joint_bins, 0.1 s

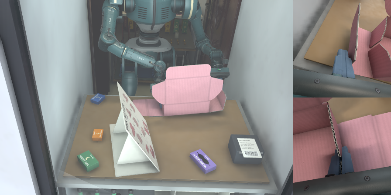R joints 69 10 -103 81 39 -64 91, 520 19 831, 51 6 -86, 0 -100 -7, 3. L joints -13 23 9 118 21 -55 4, 458 350 887, 78 2 -62, 1 -100 -2, 0. Torso joints 455. Base. Camera 1785 -225 1769, -82 10 -57, 10 99 4

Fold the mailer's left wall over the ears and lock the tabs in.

128 127 128 127 128 128 127 0 144 132 123 123 132 106 132 1 128 128 128 128
